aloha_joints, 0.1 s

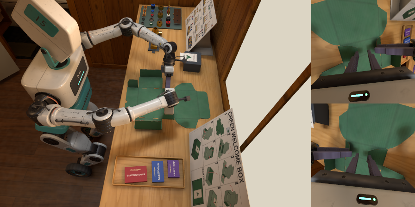R joints 101 9 -105 43 -45 76 24, 610 2 54, -4 51 -86, 7 -86 -51, 35. L joints 103 27 -103 62 -51 71 33, 603 84 54, 4 -51 -86, 7 -86 51, 35. Torso joints 246. Base. Camera 595 -702 1029, -4 58 -81, 99 11 2
[1.790, 0.470, -1.801, 1.075, -0.896, 1.232, 0.577, 0.28, 1.764, 0.162, -1.830, 0.743, -0.787, 1.324, 0.411, 0.27, 0.246, 0.000, 0.000, 0.000]

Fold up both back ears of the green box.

[1.873, 0.449, -1.837, 1.053, -0.873, 1.296, 0.596, 0.28, 1.842, 0.162, -1.844, 0.766, -0.808, 1.361, 0.460, 0.27, 0.246, 0.000, 0.000, 0.000]
